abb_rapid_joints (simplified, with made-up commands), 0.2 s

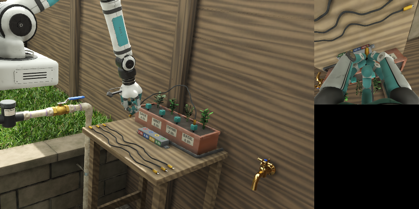R joints -5 48 110 12 4 -24, 614 49 941, 31 4 -95, 91 29 31, 12, tips 0 -16 147, 16 -4 147, 4 3 142, 13 -17 93, -6 -6 142. Torso joints 865. Camera -270 -1042 1432, 65 69 -31, 75 -66 10
MoveAbsJ [-4.6,47.6,110.2,11.7,4.0,-23.9], v10, fine, tool0;
g_MoveTo 12.1;
Set_thumb [0.0,-15.9,147.3];
Set_index [15.9,-3.9,147.3];
Set_middle [4.4,2.9,142.0];
Set_ring [12.8,-16.6,93.3];
Set_little [-6.4,-5.8,142.0];
Set_torso [864.7];

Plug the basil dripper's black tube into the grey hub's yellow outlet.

MoveAbsJ [-3.2,47.0,114.9,3.8,-6.3,-23.4], v200, fine, tool0;
g_MoveTo 16.0;
Set_thumb [0.0,-13.5,146.4];
Set_index [12.9,-4.7,146.3];
Set_middle [-8.3,-10.7,127.8];
Set_ring [12.6,-17.1,94.0];
Set_little [10.9,3.6,127.7];
